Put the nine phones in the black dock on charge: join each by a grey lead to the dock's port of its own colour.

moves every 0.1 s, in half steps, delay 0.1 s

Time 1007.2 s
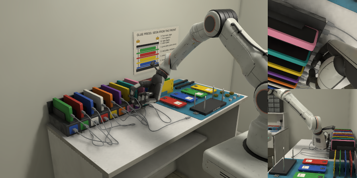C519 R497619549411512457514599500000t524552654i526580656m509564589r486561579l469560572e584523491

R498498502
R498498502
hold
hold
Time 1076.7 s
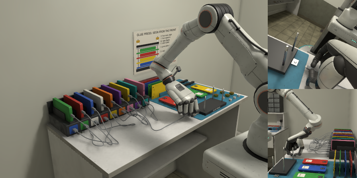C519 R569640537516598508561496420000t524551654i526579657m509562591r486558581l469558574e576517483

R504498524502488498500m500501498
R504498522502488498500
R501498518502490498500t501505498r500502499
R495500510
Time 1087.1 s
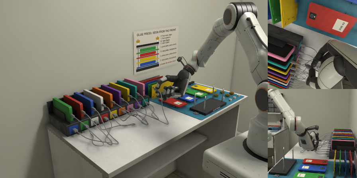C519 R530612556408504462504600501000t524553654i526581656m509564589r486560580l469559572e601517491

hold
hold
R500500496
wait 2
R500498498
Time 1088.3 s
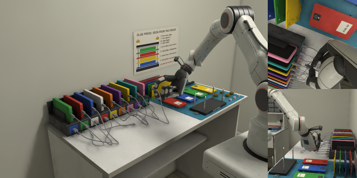C519 R527613559410506457507600501000t524553654i526581656m509564589r486560580l469559572e600520494

R476520526500484496500
R478520522500486498500
R483518515500492500500
R489510509
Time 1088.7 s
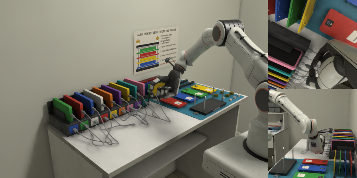C519 R522618564416509447509600501000t524553654i526581656m509564589r486560580l469559572e595533501

hold
R500498500
hold
hold
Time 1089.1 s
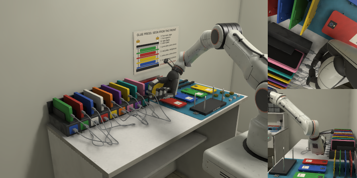C519 R521619565416508447509600501000t524553654i526581656m509564589r486560580l469559572e594536502

hold
hold
R500498500
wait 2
R502498498
hold
R500498500
R496498504500498496500
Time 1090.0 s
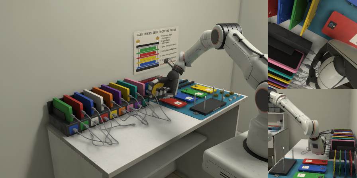C519 R521619565416508447509600501000t524553654i526581656m509564589r486560580l469559572e594536502

R491498507503496492500
R491496509503496492500
R493496507502496494500
hold
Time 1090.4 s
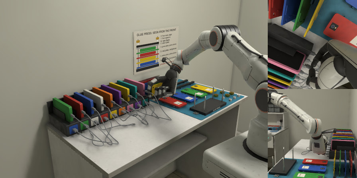C519 R520619567417512446513599503000t524553654i526581656m509564589r486560580l469559572e593539503

hold
R500498498
hold
hold
R500498500498500500500
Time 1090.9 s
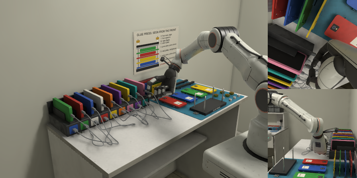C519 R519619567418514445514599503000t524553654i526581656m509564589r486560580l469559572e592540503

R498500502
R498500504498500502500
R498498502
R498498502
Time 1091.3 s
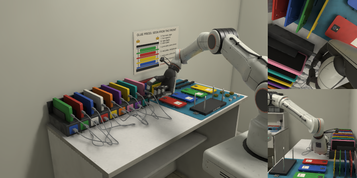C519 R519619568418513445514599502000t524553654i526581656m509564589r486560580l469559572e592542504

R496496502
R496498502
R498498502
R498498502
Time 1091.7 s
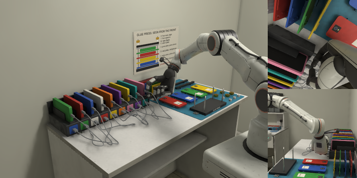C519 R518619569418512445514599502000t524553654i526581656m509564589r486560580l469559572e592543504

hold
hold
R496496498502506500500t503509497i502491496r500501499
R496496496502512500500t503511495i502489494
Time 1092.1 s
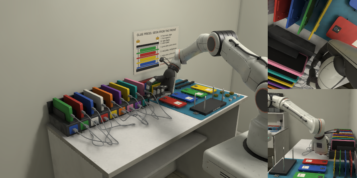C519 R518619569418512445514599502000t524553654i526581656m509564589r486560580l469559572e592544504

R496496494500516500500i502488494
R496498496500514500500t503512495
R496498498500510500500
R496498502500506498500
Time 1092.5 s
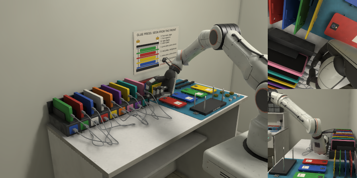C519 R517619569412512453513599501000t524554654i526581656m509564589r486561579l469559572e593536502

hold
hold
hold
R496496502500496500500
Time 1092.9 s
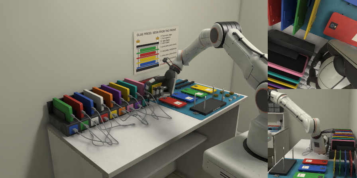C519 R517619569411513456514599500000t523554654i526581656m509564589r486561579l469559572e593535501

R496496506500492500500
R493498507
R494498506502496500500
hold
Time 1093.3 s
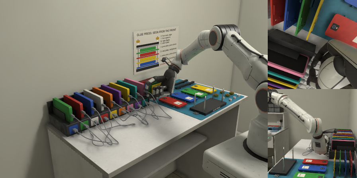C519 R517619570413513453515599500000t523554654i526581656m509564589r486561579l469559572e592538502

hold
R498498498t503509496i502490495
R502498494t501503499i500497499
Rt500499500i500501500
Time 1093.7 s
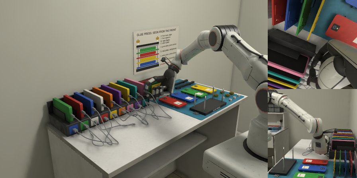C519 R517619570413513452514599501000t523554654i526581656m509564589r486561579l469559572e592538502

Ri500502500
Rt500498500i500502500
R502496496t500498500i500502500
R508496499504500496500t500493500i499505500m500499502r500499502l500499502
R514496503509500491500i499505500m500499508
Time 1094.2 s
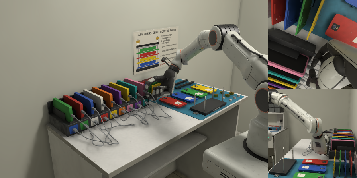C519 R517619569413513452514599501001t523551654i526584656m509564589r486561579l469559572e592537502

R520494506511500487500t501495500i499503500m500497510r500497508l500499506
R524490506513500487500i500501500m500499510r500498506l502496506
R531480509511500487500m500500507l501498508
R537468509511500487500m500500503r500500503l501499506
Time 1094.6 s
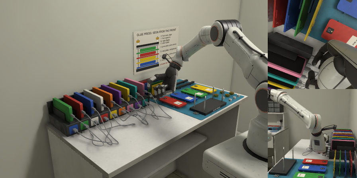C519 R521619571415523454522597509009t524545654i525589656m509561600r486558586l469557578e593532500

R538458501511498487500m500500503r500500503
R537452487511498485500r500500503l501500503
R538442471511498485500r500500503
R542432457511498485500m500501501r500500503
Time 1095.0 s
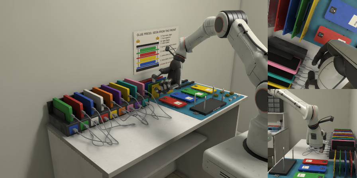C519 R529611571418536456532593517009t524545654i525589656m509561604r486558590l470555584e595522494

R542426451511500483500
R542428449509500483500r500499502
R540430445509498483500
R538436445512498481500
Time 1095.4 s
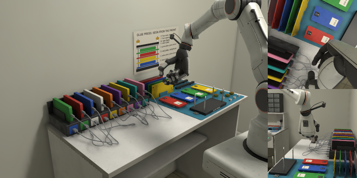C519 R539597562422548461542587524010t524545654i525589656m509562605r486557593l470555585e599504479

R534444447514502477500
R528456452514504475500
R514480471514502479500
R501500490511502487500
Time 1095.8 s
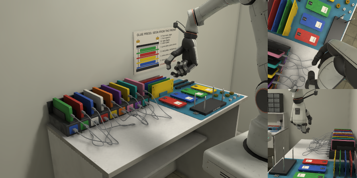C519 R547586552430564469556577531010t524545654i525589656m509562605r486557594l470555585e601492461

R496506498507500493500
hold
hold
hold
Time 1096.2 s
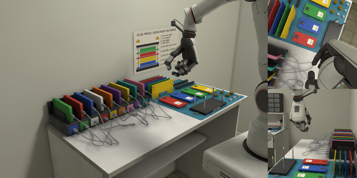C519 R547587551434570473561571535010t524545654i525589656m509562605r486557594l470555585e600491457

Rt506503501i499504502m500500502
Rt535519502i497528511m499503524r499499507l500500501
Rt559543491i500572507m496538563r497513549l499500520
Rt559564472i511598484m494611562r491573576l489530556
Rt529573456i513573476m499639518r490636541l476591552
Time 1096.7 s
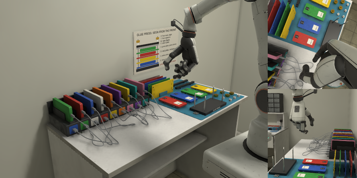C519 R547587551434570473561571535011t561563657i522624669m507567638r486555611l470554591e600491457

Rt490564458i512533480m502611472r493623498l471608515
Rt484536475i506513488r499565474l482579482
Rt492511491i503505495m501513488r500515488l496529482
Rt498493509i502492508m500473519r501489508l500505496
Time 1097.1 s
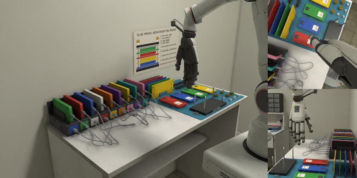C519 R547587551434570473561571535040t583645606i537698643m506714649r476694650l442662632e600491457

Rt492482520i503479519m500392529r504424524l504474516
Rt479475524i503464526m501350476r509367486l517412513
Rt470475517m501384424r509381428l525389465
Rt476484508i501484509m501453426r507441420l519424433
